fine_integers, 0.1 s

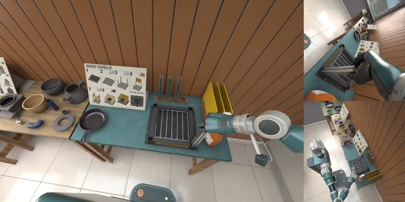R 392 -188 1057, 37 3 -93, -5 100 2, 18, tips 15 31 124, 23 64 125, 7 64 125, -10 43 56, -22 42 51. Base. Camera 126 7 1560, 60 10 -79, 17 -99 0
39188,-18837,105684,-672,27657,366,1791,1488,3071,12380,2301,6364,12517,663,6361,12507,-997,4299,5615,-2180,4184,5069,0,0,0

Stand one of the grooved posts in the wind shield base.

39158,-18807,105237,-674,27654,365,335,1656,5575,11467,2140,5050,12091,582,5108,11978,-1009,4323,5607,-2142,4185,5062,0,-1,0
